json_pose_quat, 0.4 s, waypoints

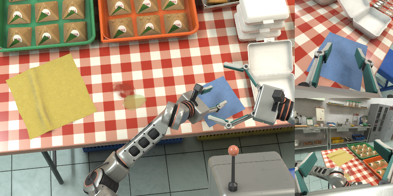R 515 4 1208, 43 90 -7, 87 -39 29, 144. L 662 -66 820, 45 -68 -58, -84 -55 0, 64. Camera -47 256 2469, 40 -4 -91, -11 -99 0
{"right": {"position": [0.515, 0.004, 1.208], "rotation": [0.273, -0.554, -0.478, -0.625], "gripper": 0.144}, "left": {"position": [0.662, -0.066, 0.820], "rotation": [0.217, 0.782, -0.422, 0.405], "gripper": 0.064}}

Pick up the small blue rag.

{"right": {"position": [0.515, 0.004, 1.207]}, "left": {"position": [0.664, -0.066, 0.808]}}
